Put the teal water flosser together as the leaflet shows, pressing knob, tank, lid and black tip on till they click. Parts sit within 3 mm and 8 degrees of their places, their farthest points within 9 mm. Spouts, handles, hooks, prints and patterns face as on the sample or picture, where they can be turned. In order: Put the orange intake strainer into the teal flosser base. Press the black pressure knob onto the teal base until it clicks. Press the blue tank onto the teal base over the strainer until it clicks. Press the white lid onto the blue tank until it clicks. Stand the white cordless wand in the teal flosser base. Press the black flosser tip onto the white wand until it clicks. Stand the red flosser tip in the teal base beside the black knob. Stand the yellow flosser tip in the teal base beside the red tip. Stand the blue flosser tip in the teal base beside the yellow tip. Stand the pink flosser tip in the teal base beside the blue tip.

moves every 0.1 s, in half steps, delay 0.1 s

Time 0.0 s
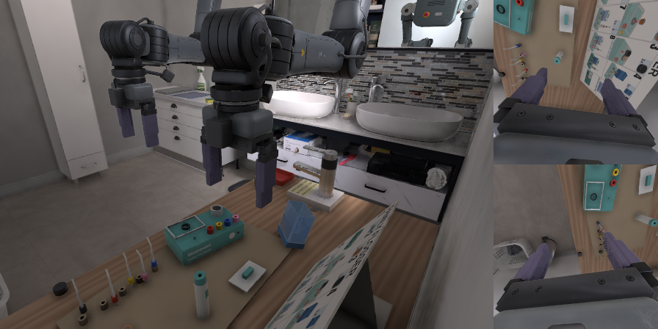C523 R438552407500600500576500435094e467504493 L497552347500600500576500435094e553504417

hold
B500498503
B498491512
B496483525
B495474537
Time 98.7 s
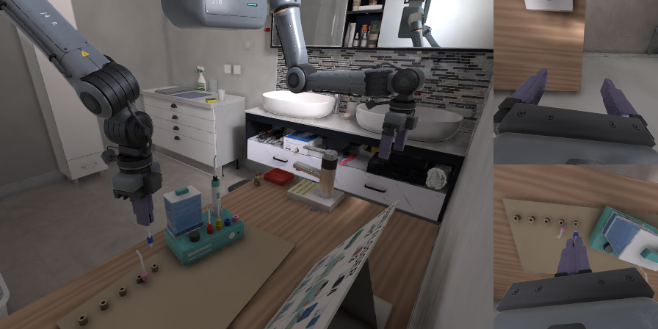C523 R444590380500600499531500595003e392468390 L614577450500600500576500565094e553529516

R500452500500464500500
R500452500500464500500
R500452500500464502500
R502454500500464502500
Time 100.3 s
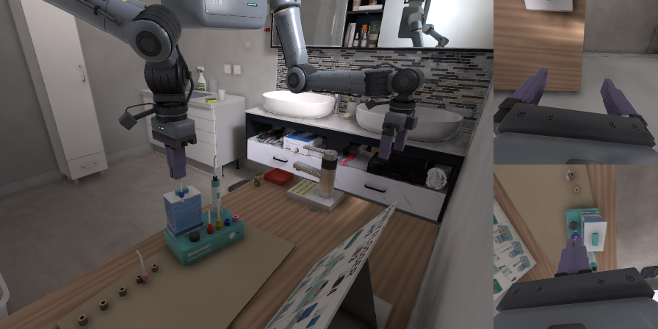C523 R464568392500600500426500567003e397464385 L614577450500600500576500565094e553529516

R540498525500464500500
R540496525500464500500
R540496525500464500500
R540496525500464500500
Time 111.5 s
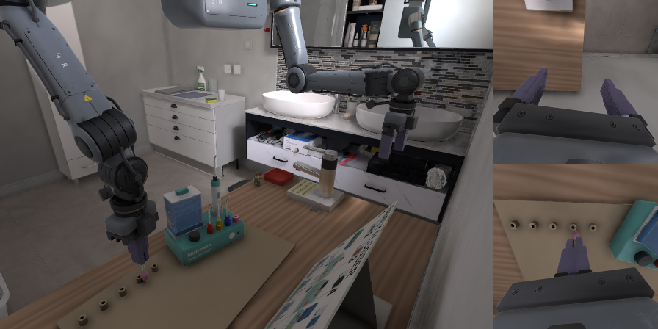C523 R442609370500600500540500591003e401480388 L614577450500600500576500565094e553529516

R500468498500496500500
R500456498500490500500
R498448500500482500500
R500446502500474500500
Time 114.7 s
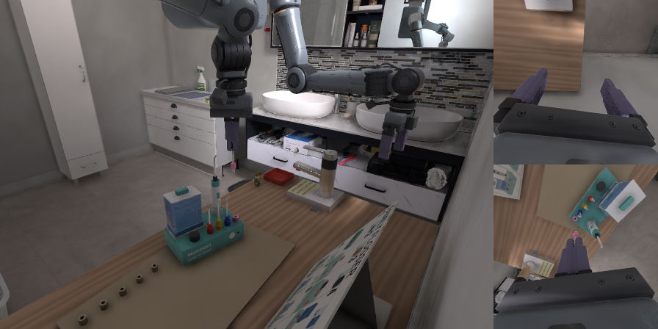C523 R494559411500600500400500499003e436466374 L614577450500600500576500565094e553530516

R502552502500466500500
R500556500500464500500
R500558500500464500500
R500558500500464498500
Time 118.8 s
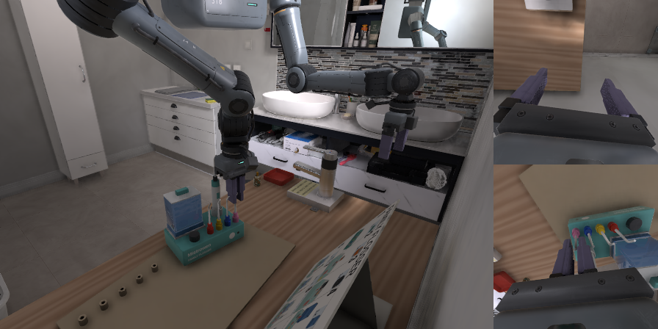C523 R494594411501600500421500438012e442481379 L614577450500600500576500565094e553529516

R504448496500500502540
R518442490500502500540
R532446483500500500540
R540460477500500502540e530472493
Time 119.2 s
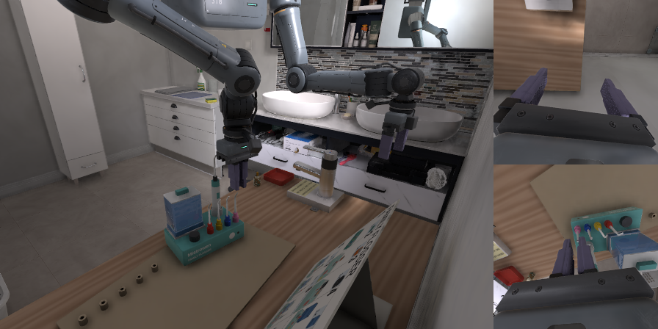C523 R497584410501600500421500439013e441477377 L614577450500600500576500565094e553529516

R546476475500500500540
R536490481500500500526
R520498488
R508500494
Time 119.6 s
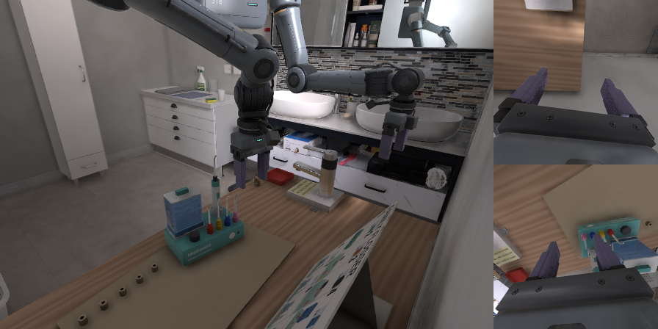C523 R505579405500600500421500438060e448473376 L614577450500600500576500565094e553529516

hold
hold
R502500500
hold
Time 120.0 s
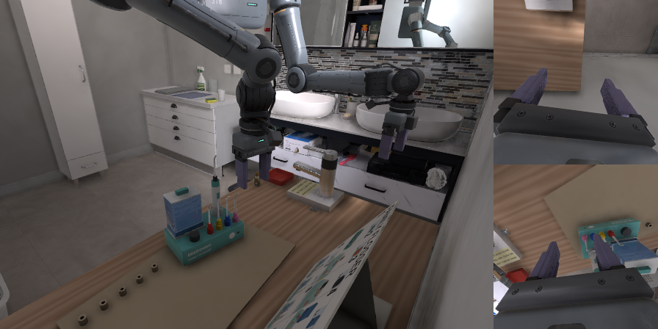C523 R505579404500600500421500438060e448473376 L614577450500600500576500565094e553529516

hold
hold
hold
hold
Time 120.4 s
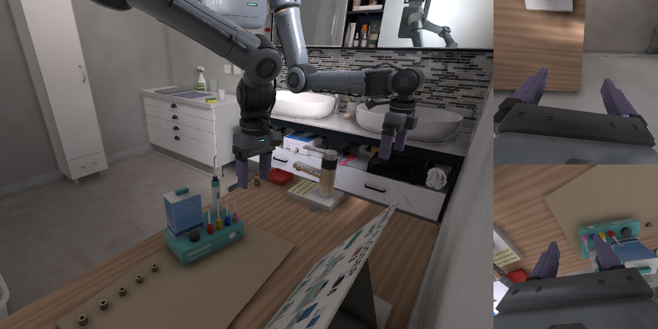C523 R506579404500600500421500438060e448473376 L614577450500600500576500565094e553529516

done
